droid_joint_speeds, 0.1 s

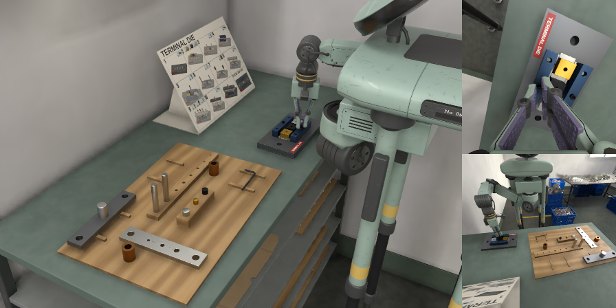R joints 119 108 -73 130 -65 90 -97, 448 -254 918, 0 1 -100, 94 35 0, 8. Torso joints 605. Base. Camera -77 1091 1707, 43 -72 -54, -86 -51 1

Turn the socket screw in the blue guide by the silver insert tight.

[0.04, -0.02, 0.06, 0.05, 0.01, 0.01, 2.22, 1.00, -0.006, 0.000, 0.000, 0.00]
